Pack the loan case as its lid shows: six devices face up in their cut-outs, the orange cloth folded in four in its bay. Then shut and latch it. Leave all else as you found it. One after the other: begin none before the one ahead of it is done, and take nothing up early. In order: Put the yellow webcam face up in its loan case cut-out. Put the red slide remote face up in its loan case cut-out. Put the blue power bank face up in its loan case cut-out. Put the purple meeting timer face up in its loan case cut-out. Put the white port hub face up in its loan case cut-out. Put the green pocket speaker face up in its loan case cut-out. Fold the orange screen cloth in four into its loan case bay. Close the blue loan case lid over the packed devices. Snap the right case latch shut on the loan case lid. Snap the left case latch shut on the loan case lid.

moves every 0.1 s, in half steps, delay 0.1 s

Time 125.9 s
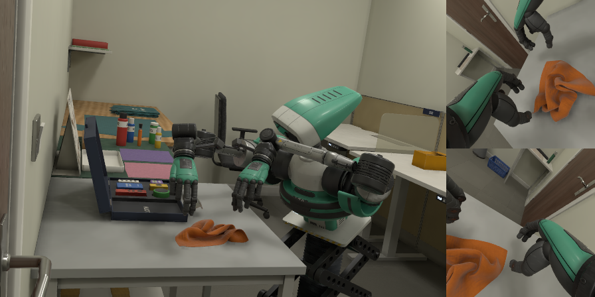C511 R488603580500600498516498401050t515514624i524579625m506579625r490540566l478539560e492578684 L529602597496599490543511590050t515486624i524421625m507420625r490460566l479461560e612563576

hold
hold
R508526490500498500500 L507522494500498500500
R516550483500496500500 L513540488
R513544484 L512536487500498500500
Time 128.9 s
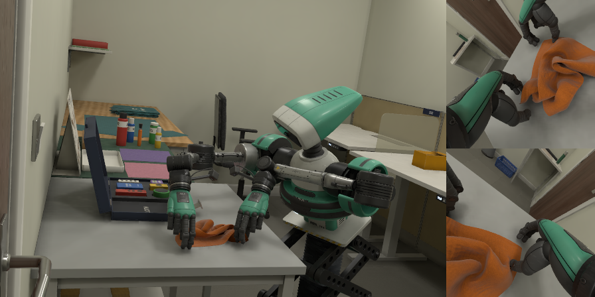C511 R489626577500600498523498403048t515515624i524578625m506578625r490540566l478539560e492589683 L532625594498600495537505593042t515481624i523425625m507424625r491460566l479461559e613574572

Rt501502500i500497500m500497500 Lt500498500i500502500m500502500
R500510500t501504500i500495500m500495500 Lt500495500i500504500m500505500
R500506500m500495500 L498498499i500504500
Rt500504500i500496500m500495500 Lt500496500i500504500m500505500
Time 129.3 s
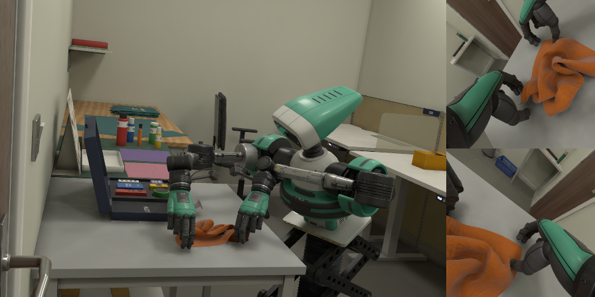C511 R489626578500600499523499403043t514517624i524574625m506574625r490540566l478539560e492589683 L532625594498600495537505593036t515478624i523428625m507428625r491460566l479461559e613574572

Rt500504500i500496500m500495500 Lt500497500i500504500m500505500
Rt500504500i500496500m500495500 Lt500497500i500504500m500505500
Rt501504500i500496500m500495500 Lt500497500i500504500m500505500
Rt501505500i500496500m500495500 Lt500497500i500504500m500505500
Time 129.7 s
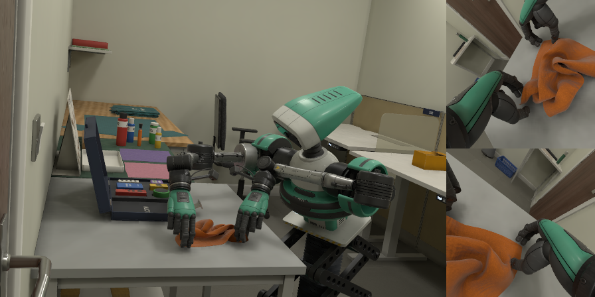C511 R489626578500600498523498403035t514519624i524570625m506568625r490540566l478539560e492589683 L532625594498600495537505593026t515474624i523433625m507434625r491460566l479461559e613574572

Ri500496500m500495500 Lt500497500i500504500m500505500
Rt500505500i500496500m500495500 Lt500497500i500504500m500505500
Rt500505500i500496500m500495500 Lt500496500i500504500m500505500
Rt500505500i500496500m500495500 Lt500496500i500504500m500505500
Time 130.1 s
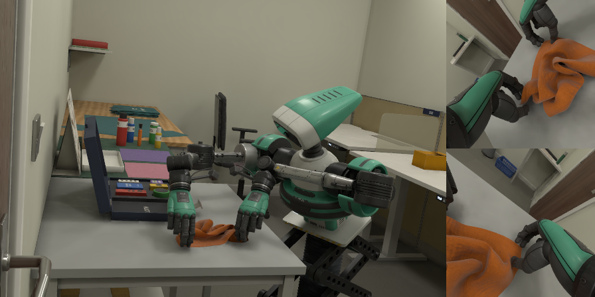C511 R489626578500600498523498403026t515523624i524565625m506562625r490540566l478539560e492589683 L532625594498600495537505593017t515471624i523438625m507440625r491460566l479461559e613574572

Rt500505500i500495500m500495500 Lt500496500i500504500m500505500
Rt500505500i500495500m500495500 Lt500496500i500504500m500505500
Rt501505500i500495500m500495500 Lt499496500i500505500m500505500
Rt501505500i500495500m500495500 Lt499496500i500505500m500505500
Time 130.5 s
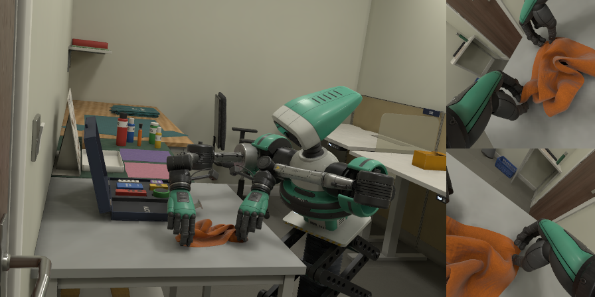C511 R489626578500600498523498403015t514527624i524559625m506556626r490540566l478539560e492589683 L532625594498600495537505593007t516466624i523443625m507447625r491460566l479461559e613574572

Rt501505500i500495500m500494500 Lt500496500i500505500m500505500
Rt500506500i500495500m500494499 Lt500496500i500505500m500505500
Rt500506500i500495500m500494499 Lt500496500i500505500
Rt500506500i500494500 Lt500495500i500506499
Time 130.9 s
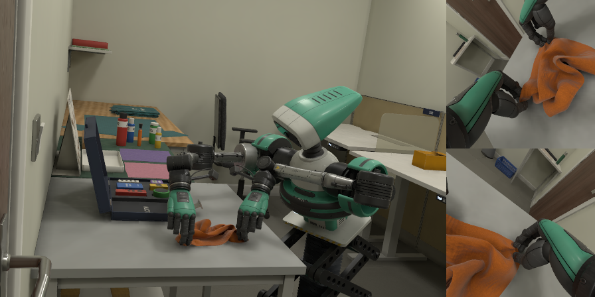C511 R489626578500600498523498403004t515532625i524553626m507549625r490540566l478539560e492589683 L532625594498600495537505593000t515463625i524448626m507451626r491460566l479461559e613574572

Rt500506500i500494499 Lt500493500
Rt500504500i499496499 Lt500495499i499503499
Rt501508498i499496499m499497499l501500499 Lt501490497i498504499m499506497r500500499l500500499
Rt501512496i498495498m499495497r500500497l501500497 Lt501485495i498507498m498508496r500500497l500500497
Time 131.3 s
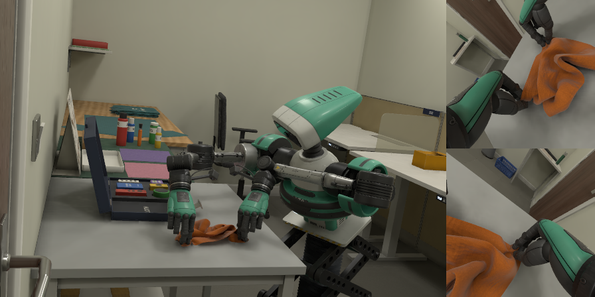C511 R489626578500600498523498403000t515535625i524548625m507547625r490540566l478539560e492589683 L532625594498600495537505593000t515463626i524451625m507451627r491460566l479461559e613574572

Rt502514495i498494498m499494497 Lt502484494i498507497m498508495
Rr500500497l501500497 L500498500r500500497l501499497
R500502500r500500497l501500498 L500496500r499500497
Rl500500498 Ll501499498
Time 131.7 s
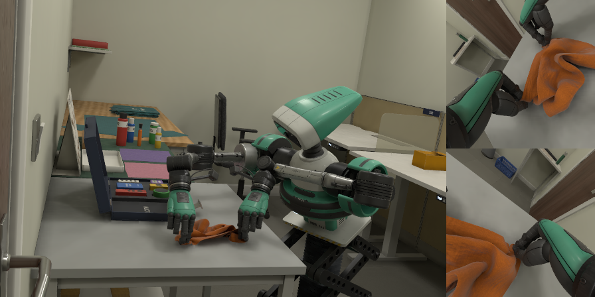C511 R489626577500600498523498403000t515540624i523545624m506545625r490540563l479539556e492589683 L532624594498600495537505593000t515462625i524453624m505453625r491460562l479460556e613574572

Rr500500497l500500498 Lr500500497l500500498
Rl500500498 Ll500500498
Rr500501497l500501498 Lr500499497l500500498
Rl500501498 Ll500499498
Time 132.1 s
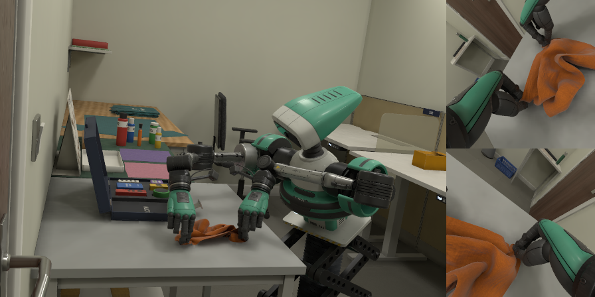C511 R489626577500600498523498403000t515540624i523545624m506545625r490540559l479539554e492589683 L532624594498600495537505593000t515463625i524453624m505453625r490460559l479460553e613573572

Rr500501498
R500500500r500501498l500501499 L500498500r500499499l500499499
R500492500l500501499 L500486500l500499499
R500480500r499501499 L500472500r500499499
R500472500t501510497r499502499l500501499 L500476500r499499499
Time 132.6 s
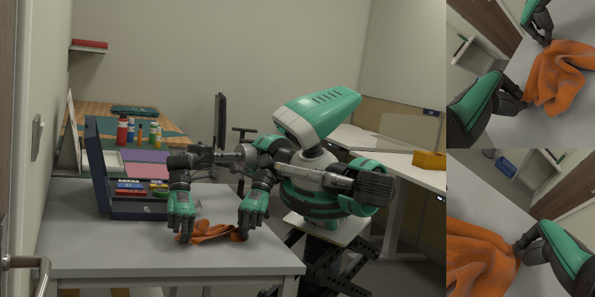C511 R489625577500600498523498403000t515540624i523546624m506545625r490541556l478541551e492589683 L532623594498600495537505593000t515463625i524453624m505453625r490458557l478458551e613573572

R500472500 Lr499499499
R500484500
hold
hold
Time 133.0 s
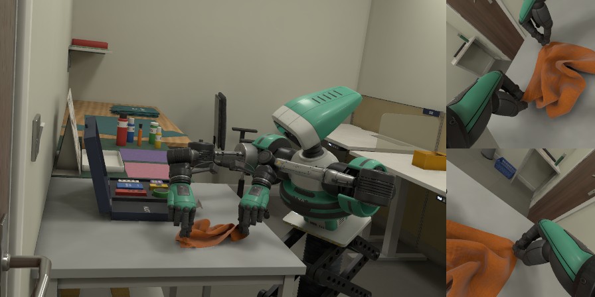C511 R488621577500600498523498403000t515540624i523546624m506545625r490543556l478542551e492587683 L532620594498600495537505593000t515463625i524453624m505453625r490457556l478458551e613572572

Rt501507498i499500500m500501499r500500501l501500501
Rl501499501
Rt501508497i499499499m500500498r500499501
R502498501t500502500i500500499m500501500r500500499
Rr500500501l500500501
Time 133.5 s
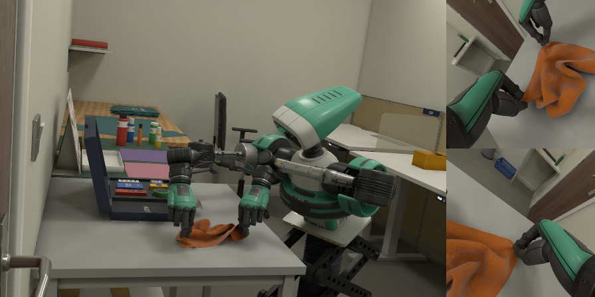C511 R488621577500600498523498403000t515541624i523548625m506548624r490542557l478541552e492587683 L532620594498600495537505593000t515463625i524453624m505453625r490457556l478458551e613572572

Rt500501499i500501500r500499502l500499502
Ri501502500m500501500r500499503
Rl501499502
hold
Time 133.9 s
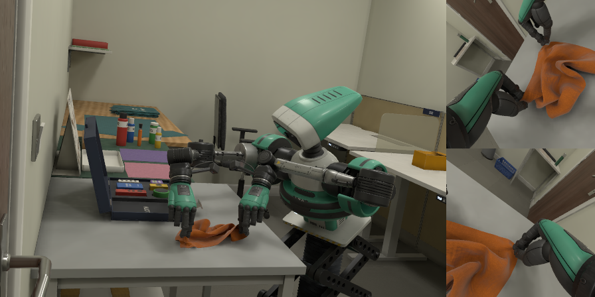C511 R489621577500600498523498403000t515540623i523547625m506549625r490541559l478540554e492587683 L532620594498600495537505593000t515463625i524453624m505453625r490457556l478458551e613572572

R500486500t500501500i501504501m500502500r500500501 L508488501
R500462500t500496500i501509501m500507501r500500502l500500502 L524466505e516480502
R505448504500502500500i502511502m500508501r500501503 L531448508
R511450509t500490501i501514501m500513501r500501504 L531442508
R519464517500506500500t500486501i500516500m500515500r500500502l500500502e492478519 L526444506501504498500
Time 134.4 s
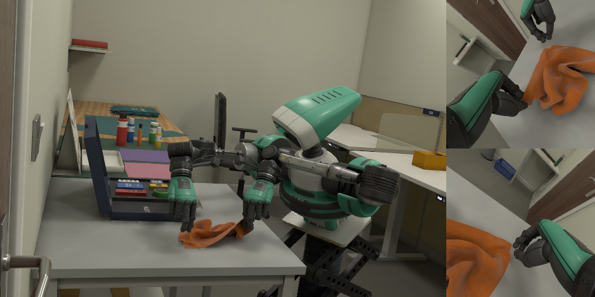C511 R489615577500600498523498403002t514537623i524554626m506555625r490542562l478540556e493584682 L535615595498600495537506593000t515463625i524453624m505453625r490457556l478458551e617569572

R529478525500508500500t500483501i500516500m500517500r500500502e485482531 L517446505501508498500
R527490524500508500500t501486500i499514499m500514500r500499501l500500502 L514446503500512500500
Rm500508500 L509444504500512500500
R504500502r500499501 L508444501500512500500
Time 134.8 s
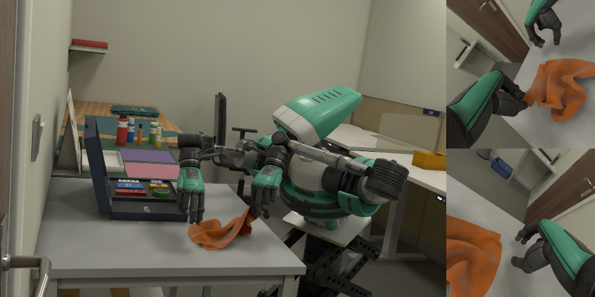C511 R494609582500600498518498402039t515520625i524573626m506574625r490542565l478540558e490581687 L540603596498600495542505591000t515463625i524453624m505453625r490457556l478458551e621565573

Rt500499500 L506444500500512500500
Rr500499501l501499501 L506456502500510500500t502484495
L504476502
L502494501
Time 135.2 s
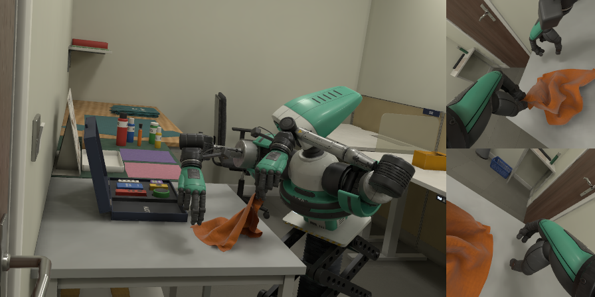C511 R494610582500600498518498402046t515516624i524577625m506577625r490541566l478540559e490581688 L541592596497600495549505587000t514462625i524453624m505453625r490457556l478458551e624563573

hold
hold
hold
hold
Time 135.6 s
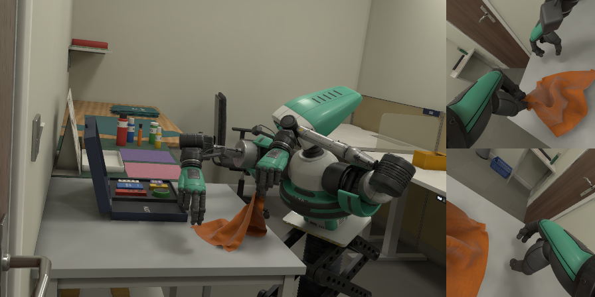C511 R494610582500600498518498402046t515516624i524577625m506577625r490540566l479539560e490581688 L541592596497600496549505587000t514462625i524453624m505453625r490457556l478458551e624563573

hold
hold
hold
hold
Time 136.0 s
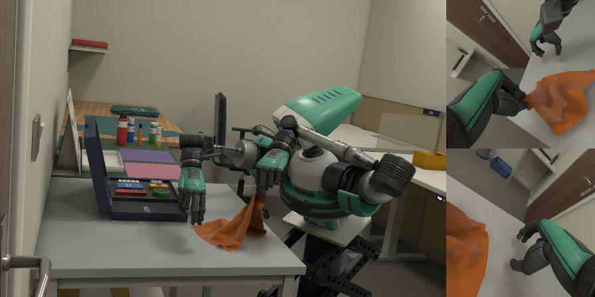C511 R494610582500600498518498402046t515516624i524577625m506577625r490540566l479539560e490581688 L541592596497600496549505587000t514462625i524453624m505453625r490457556l478458551e624563573

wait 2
R527512502500480500500
R553526502500460500500
R566536501500450500500
R565536501500450500500
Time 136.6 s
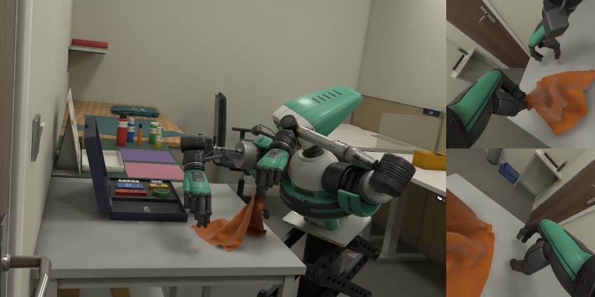C511 R499612582501600498531498405046t515516624i524577625m506577625r490540566l479539560e491583687 L541592596497600495549505587000t514462625i524453624m505453625r490457556l478458551e624563573

R565536501500450500500
R562534502500454500500e514520476
R547534502500466500500e511516485
R525530502500482500500
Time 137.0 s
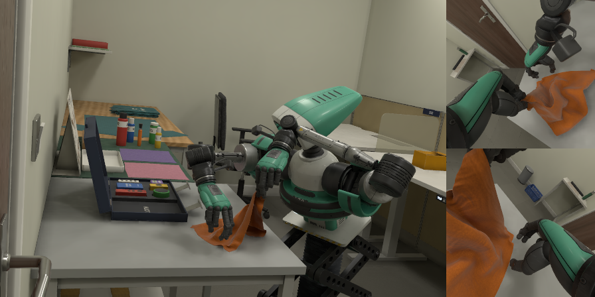C511 R513620582501600498562498422046t515516624i524577625m506577625r490540566l479539560e493589681 L541592596497600496549505587000t514462625i524453624m505453625r490457556l478458551e624563573

R511528500501492498500
R502524501
R500516500
hold
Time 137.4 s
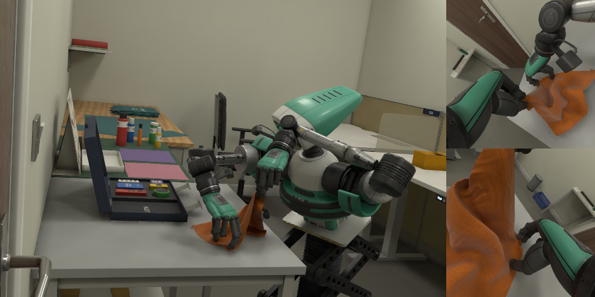C511 R516626582502600499569498428046t515516624i524577625m506577625r490540566l479539560e494592680 L541592596497600495549505587000t514462625i524453624m505453625r490457556l478458551e624563573

hold
hold
Rt500505500i500495500m500495500
hold
Ri500495500m500495500
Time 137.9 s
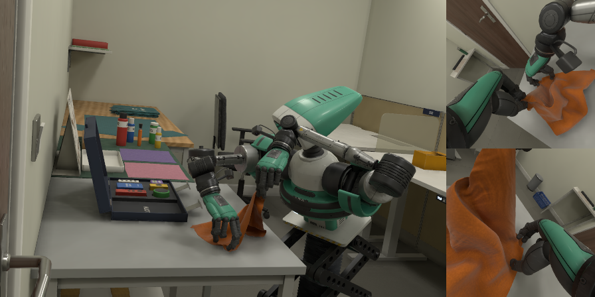C511 R516626582501600499569498428045t515516624i524576625m506576625r490540566l479539560e494592680 L541592596497600495549505587000t514462625i524453624m505453625r490457556l478458551e624563573

Rt500504500i500495500m500495500
Rt500504500i500495500m500495500
Rt500504500i500495500m500495500
Rt500505500i500495500m500495500
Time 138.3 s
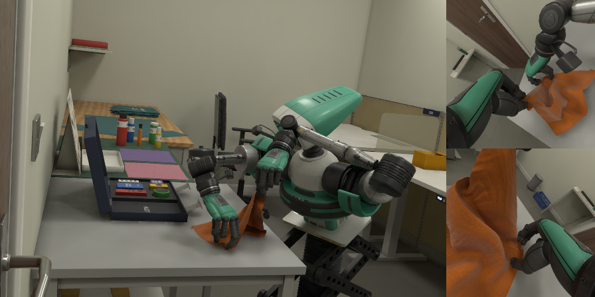C511 R516626582501600499569498428034t515520624i524569625m506569625r490540566l479539560e494592680 L541592596497600495549505587000t514462625i524453624m505453625r490457556l478458551e624563573

Ri500495500m500495500
Rt500505500i500495500m500495500
Rt500505500i500495500m500495500
Rt500505500i500495500m500495500
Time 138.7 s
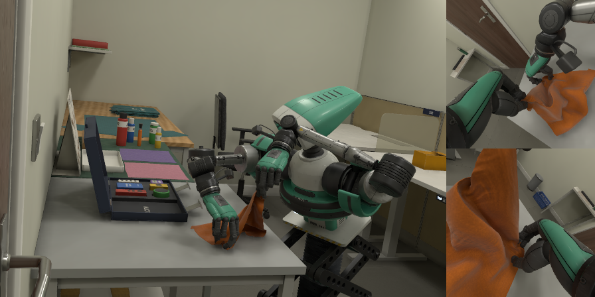C511 R516626582501600499569498428024t515524624i524563625m506563626r490540566l479539560e494592680 L541591596497600495549505587000t514462625i524453624m505453625r490457556l478458551e624563573

Rt500505500i500494500m500494500
Rt500506500i500494500m500494500
Rt501506500i500494500m500494500
Rt501506500i500494500m500494500
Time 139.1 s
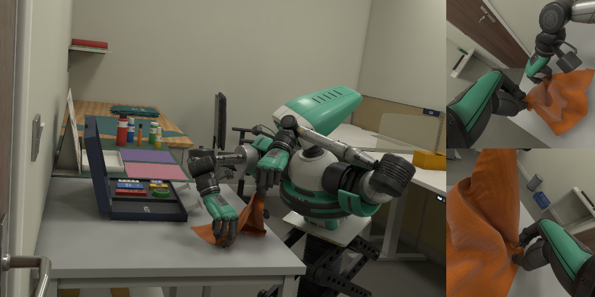C511 R516626582501600499569498428012t514529624i524556626m506556626r490540566l479539560e494592680 L541591596497600495549505587000t514462625i524453624m505453625r490457556l478458551e624563573

Rt500506500i500494499m500494500
Rt500506500i500493499m500494500
Rt500506500
Ri499497499m500498499
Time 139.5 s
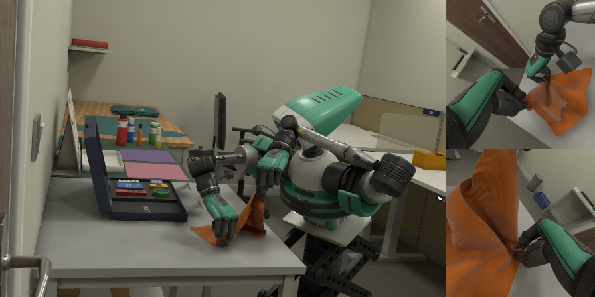C511 R516626582502600499569498428000t515534625i525550626m506549626r490540566l479539560e494592680 L541591596497600495549505587000t514462625i524453625m505453625r490457556l478458551e624563573

Rt501508498i498497499m500496498
Rt501513496i498495498m499494497r500500497l500501498
Rt502517495i497493497m499493496l501500497
Rr500500497l501500497
R497504501r500500497l501500498
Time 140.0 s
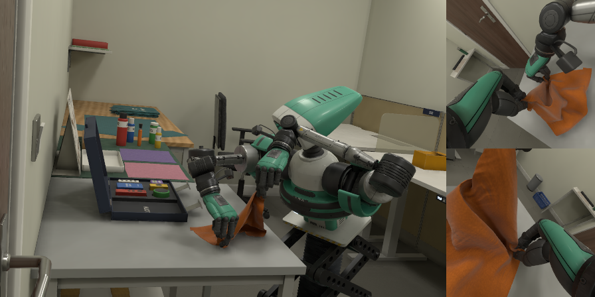C511 R516626582502600499569498428000t514535625i524549625m506548626r490540564l479539558e494592680 L541591596497600495549505587000t514462625i524453625m505453625r490457556l478458551e624563573

Ri498492497r500500497l500500498
Rr500500497l500500498
Rr500500497l500500498
Rl500501498
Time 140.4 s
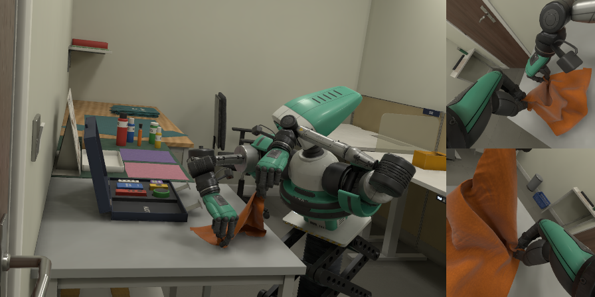C511 R516626582502600499569498428000t515535625i525549625m507549626r490540560l479539555e494592680 L541592596497600495549505587000t514462625i524453625m505453625r490457556l478458551e624563573

Rr500501498l500501498
Rr500501498l500501498
hold
R496490500r499501499l500501499 L500494500
R488464497 L503484499e504486506
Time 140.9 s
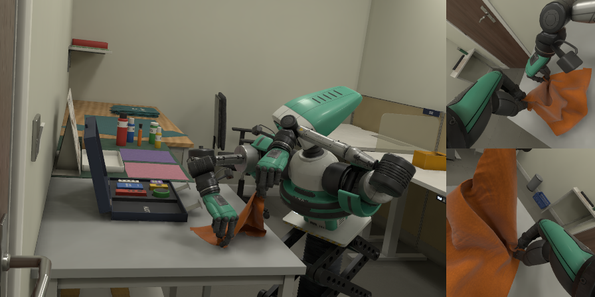C511 R516626582502600499569498428000t515535625i525548625m507549626r490541557l478541552e494592680 L541591596497600495549505587000t514462625i524453625m505453625r490457556l478458551e624563573

R481442494r500501499 L507474499
R481434494r500502499 L510470497
R486436497500504500500 L512472492500502500500
R491440496499510502500 L514470486500504500500
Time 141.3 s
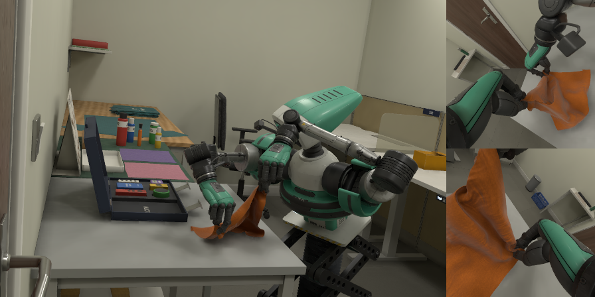C511 R513615581502600499569498427000t515535625i525548625m507549626r490543556l478541551e495588678 L543586596497600496549505587000t514462625i524453625m505453625r490457556l478458551e625560574

R501444498497522501500e494466508 L521466476500508500500
R511446500498534499500e488464523 L530462463500512500500
R518450503498542499500 L537460452500516500500
R523450503498546499500 L536460448497518501500
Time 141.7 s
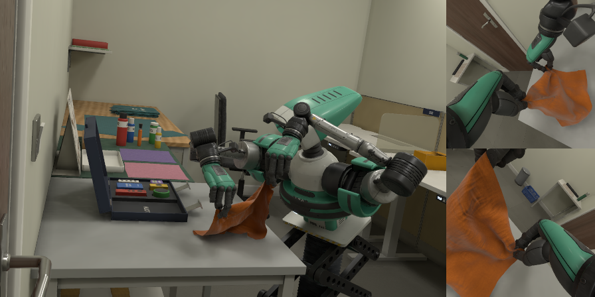C511 R513603581501600497554497416000t515535625i525548625m507549626r490543556l478541551e495581680 L548579590497600496555505583000t514462625i524453625m505453625r490457556l478458551e632561573

R522450505497546501500 L535462445497518501500
R523450507498544499500 L535464445500516500500e552514500
R525450508498544499500 L534464443500516500500e547512502
R527448509498546499500 L534464443499516502500e540512503
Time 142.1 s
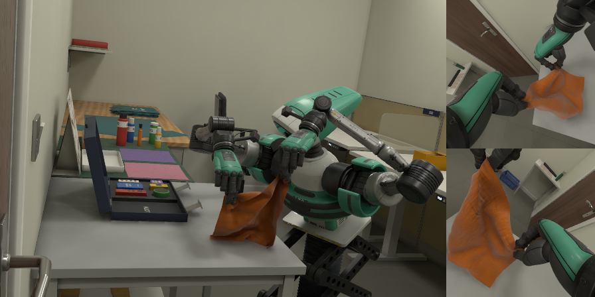C511 R517593582500600495524495403000t515536625i525548625m507549626r490543556l478541551e494573685 L555571578496600496565506576000t514462625i524453625m505453625r490457556l478458551e643565573

R527446509500546500500 L532468442499516502500e533514503
R529444510500546500500 L528468442499518502500
R531444508498544499500 L526466442497518501500
R533444509497544501500 L528468442497516501500
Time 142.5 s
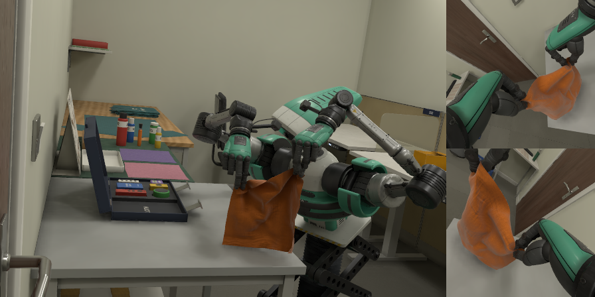C511 R523581583498600494492494401000t515536625i525548625m507549626r490543556l478541551e497563686 L561565566494600496574507567000t514462625i524453625m505453625r490457556l478458551e650567573

R534442507497546501500e540444493 L527470444500516500500
R534442505498546499500e549440486 L525470445500516500500
R535442504498546499500 L523470444499518502500
R535442504500544500500 L522470446497518501500
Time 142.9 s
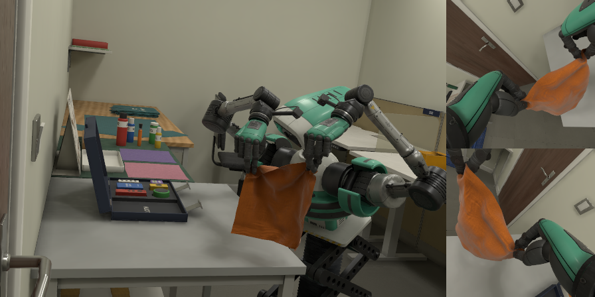C511 R530569585496600493460492409000t515536625i525548625m507549626r490543556l478541551e504551684 L567558554493600496581508558000t514462625i524453625m505453625r490457556l478458551e652568574

R529456503500534500500 L517478457497512501500
R516478502500518500500 L508488480500506500500
hold
hold
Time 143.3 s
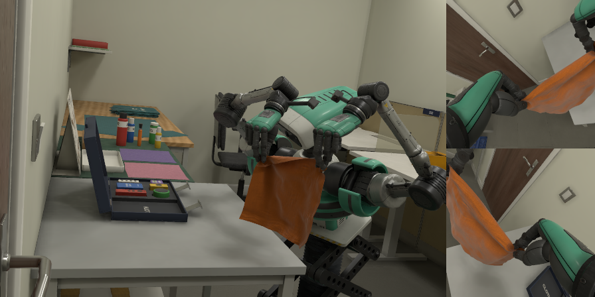C511 R535562585495600493443491419000t515536625i525548625m507549626r490543556l478541551e514544681 L570555547492600496586509551000t514462625i524453625m505453625r490457556l478458551e652568574

hold
hold
hold
L502498501
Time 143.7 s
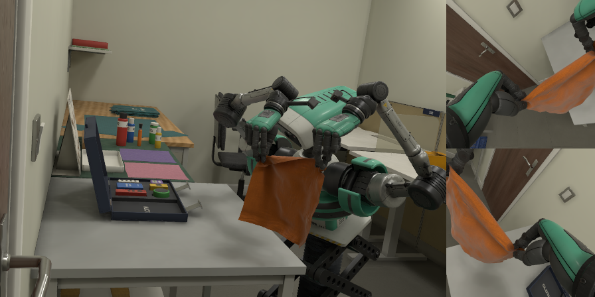C511 R535562585495600493443491419000t515536625i525548625m507549626r490543556l478541551e514544681 L570555547493600496586509551000t514462625i524453625m505453625r490457556l478458551e652568573

hold
hold
hold
hold
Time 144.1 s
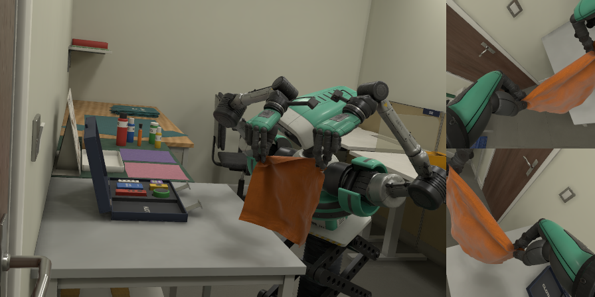C511 R535562585495600493443491418000t515536625i525548625m507549626r490543556l478541551e514544681 L570554547493600496585509551000t514462625i524453625m505453625r490457556l478458551e652568574

hold
hold
hold
hold
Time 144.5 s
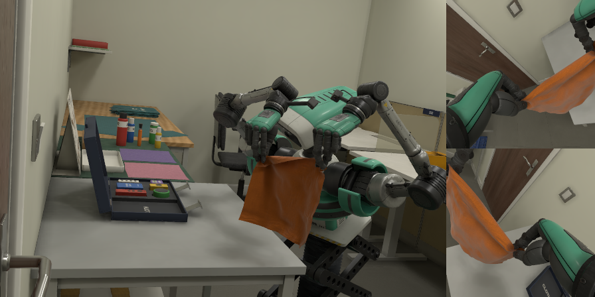C511 R535562585495600493443491418000t515536625i525548625m507549626r490543556l478541551e514544681 L570554547493600496585509551000t514462625i524453625m505453625r490457556l478458551e652568574

hold
B500500498
B499498489
L499498502 B498495475
B496493459
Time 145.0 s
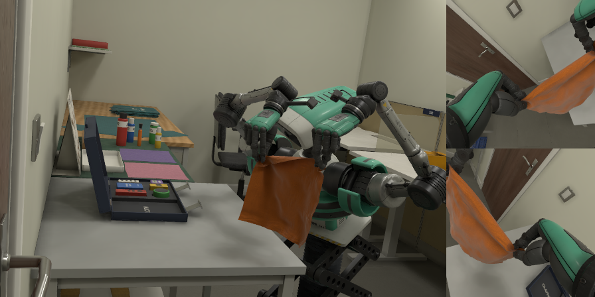C511 R534562586495600493442492419000t515536625i525548625m507549626r490543556l478541551e514544682 L568555547492600496586509550000t514462625i524453625m505453625r490457556l478458551e651568573

B495491446
B494489436
B493488429
B492487425
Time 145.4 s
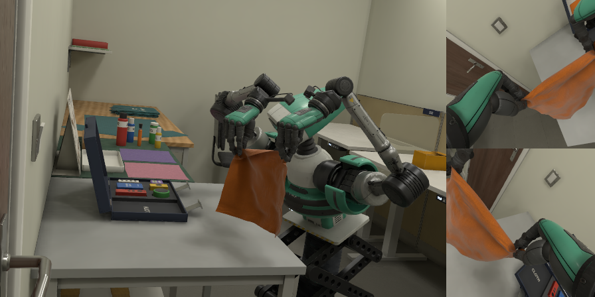C511 R516562603494600494431491428000t515536625i525548625m507549626r490543556l478541551e511544701 L545554560492600497592509537000t514462625i524453625m505453625r490457556l478458551e630568574

B492487424
B493488427
B494489433
B495490442
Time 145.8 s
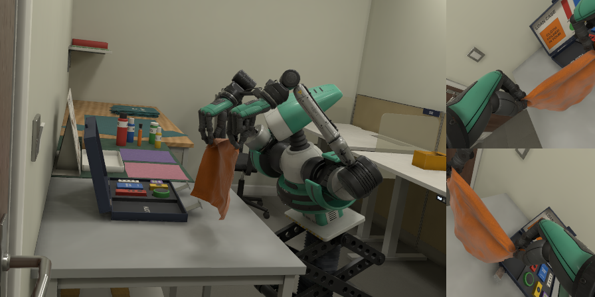C511 R496562634493600495417491445000t515536625i525548625m507549626r490543556l478541551e512544730 L515554586492600499598508517000t514462625i524453625m505453625r490457556l478458551e601568580

B496492454
B497495469
B498498484
hold
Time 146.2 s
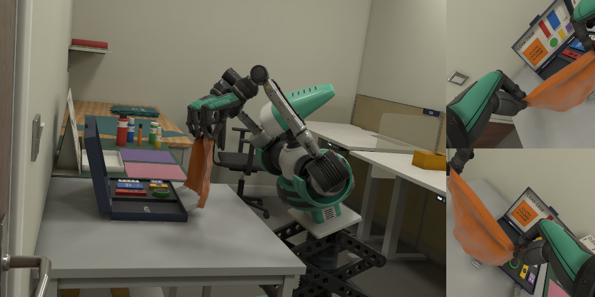C511 R487562655492600496410491457000t515536625i525548625m507549626r490543556l478541551e515544748 L499554605492600500600508503000t514461625i524453625m505453625r490457556l478458551e583568587

hold
hold
hold
hold
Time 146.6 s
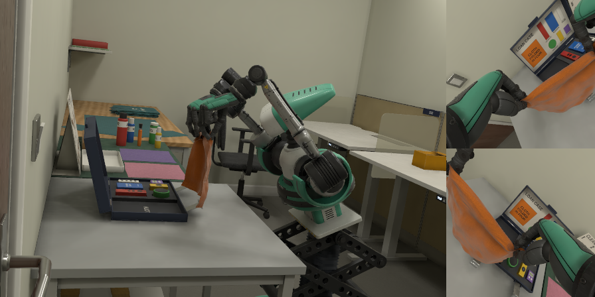C511 R487562655492600497410492458000t515536625i525548625m507549626r490543556l478541551e516544749 L498554605492600500600508502000t514461625i524453625m505453625r490457556l478458551e583568587

hold
hold
hold
E508500
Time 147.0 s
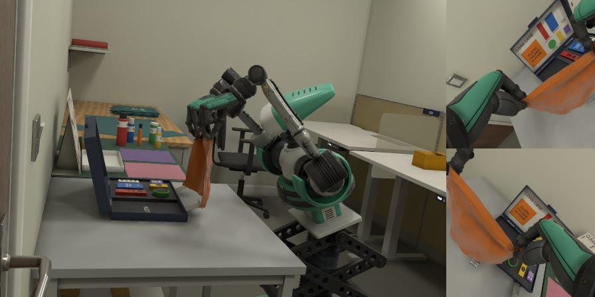C511 R487562656492600497410491458000t515536625i525548625m507549626r490543556l478541551e516544749 L498554605491600500600509502000t514461625i524453625m505453625r490457556l478458551e583568587

E532500
E565500
E596500
E613500
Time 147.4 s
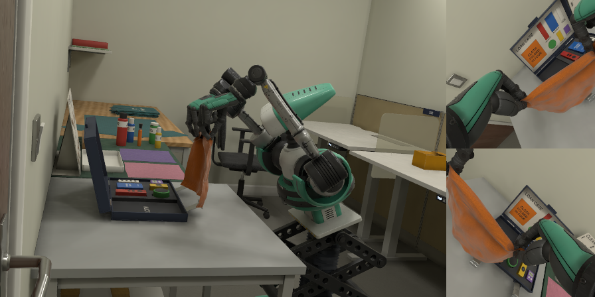C511 R487562656492600497410491458000t515536625i525548625m507549626r490543556l478541551e516544749 L498554605492600500600508502000t514461625i524453625m505453625r490457556l478458551e583568587

E609500
E585500
hold
hold
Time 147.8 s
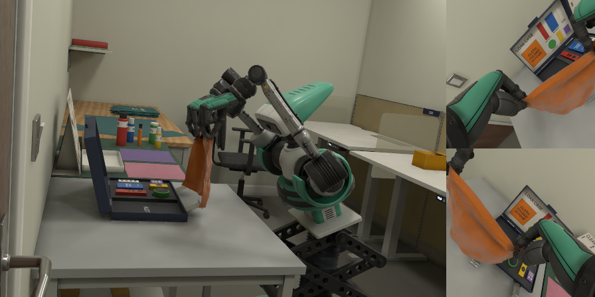C511 R487562656492600497410491458000t515536625i525548625m507549626r490543556l478541551e516544749 L498554605492600500600508502000t514461625i524453625m505453625r490457556l478458551e583568587

hold
hold
hold
hold
